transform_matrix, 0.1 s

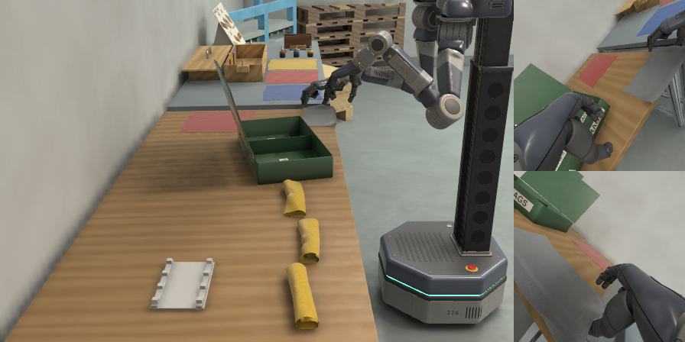R 548 -107 854, 47 23 -85, 77 37 53, 65, tips 15 7 125, 24 87 125, 7 87 125, -10 40 66, -21 39 59. L 459 267 992, 8 -4 -100, -90 42 -9, 45, tips 15 -17 124, 24 -77 126, 7 -77 126, -10 -40 66, -21 -39 60. Base. Camera 619 2245 1542, 7 -92 -38, -100 -6 -4
right matrix: -0.434 0.766 0.474 0.548 0.901 0.369 0.227 -0.107 -0.001 0.526 -0.851 0.854; gripper: 0.065; thumb: 0.015 0.007 0.125; index: 0.024 0.087 0.125; middle: 0.007 0.087 0.125; ring: -0.010 0.040 0.066; little: -0.021 0.039 0.059
left matrix: -0.420 -0.904 0.079 0.459 -0.907 0.419 -0.038 0.267 0.001 -0.087 -0.996 0.992; gripper: 0.045; thumb: 0.015 -0.017 0.124; index: 0.024 -0.077 0.126; middle: 0.007 -0.077 0.126; ring: -0.010 -0.040 0.066; little: -0.021 -0.039 0.060
base: 0.000 0.000 0.000

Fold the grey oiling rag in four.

right matrix: -0.495 0.736 0.462 0.548 0.869 0.420 0.263 -0.106 0.000 0.532 -0.847 0.863; thumb: 0.015 0.007 0.124; middle: 0.006 0.087 0.125; little: -0.021 0.040 0.059
left index: 0.023 -0.077 0.125; ring: -0.010 -0.040 0.067; little: -0.020 -0.039 0.060
